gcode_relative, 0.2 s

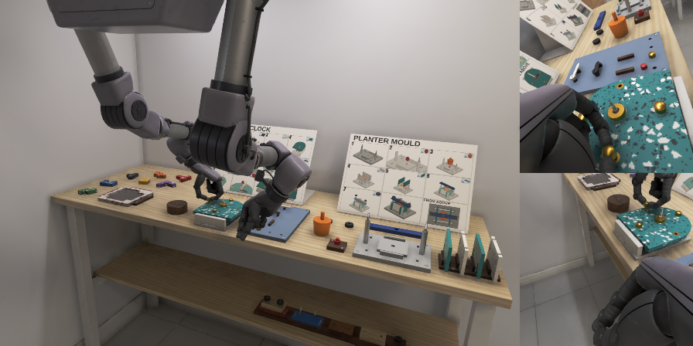R 227 -104 69, -54 18 -82, 63 74 -25, 0, tips 13 39 124, 20 48 125, 5 43 72, -11 40 64, -27 38 57. L 445 127 52, -15 -3 -99, -46 89 4, 3, tips 15 -33 109, 22 -57 109, 5 -44 67, -12 -42 59, -27 -39 54. Base. Camera -585 -497 511, 88 37 -28, 40 -92 2

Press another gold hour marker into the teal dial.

T1 G91 G1 X23.2 Y22.8 Z0.7 A6.0 B-5.2 C1.5 S0.0
T1 M100 (thumb) 0.0 -1.0 0.1
T1 M100 (index) 0.0 1.0 0.3
T1 M100 (middle) 0.0 -0.1 1.4
T1 M100 (ring) 0.1 0.1 1.4
T2 G91 G1 X0.0 Y0.0 Z0.0 A0.0 B0.0 C0.0 S0.0
